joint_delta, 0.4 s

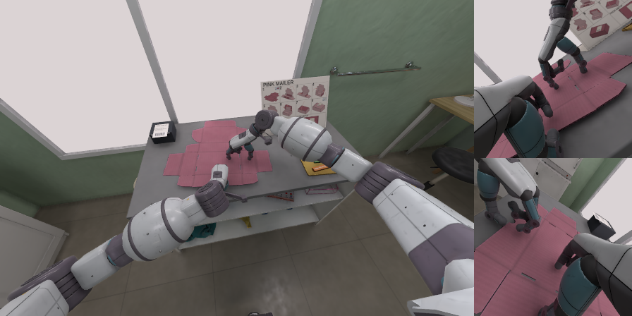R joints 74 37 -57 87 84 -66 -47, 738 -97 22, 1 0 -100, 15 99 0, 56, tips 20 6 153, 20 109 154, 8 54 92. L joints 53 32 -63 123 -8 -81 66, 605 -2 15, 29 -3 -96, -96 7 -29, 14, tips 24 -33 134, 26 -80 135, 8 -54 93. Torso joints 460. Base. Head -8 49. Camera 198 -10 636, 66 -9 -75, -14 -99 0

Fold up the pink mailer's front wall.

R490495497482506504478501t501501501i502500501m500500500 L508498505496507503495486t504486496i500500500m500500500 T499
